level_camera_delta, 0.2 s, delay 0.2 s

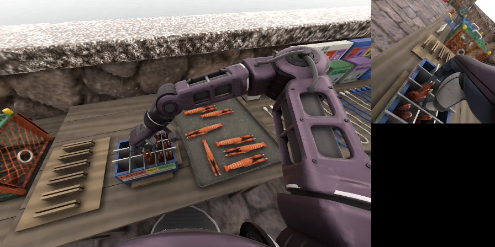R -129 366 191, 0 100 -4, -97 -1 -25, 23, tips 12 15 105, 12 64 106, 5 36 62, -8 34 55, -18 32 50. Base. Head -1 50. Camera 521, 0 77 64, 100 0 0

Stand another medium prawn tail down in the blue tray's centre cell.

R498455509500500500499t500500500i500500500m500500500r500500499l500500500 B500500500
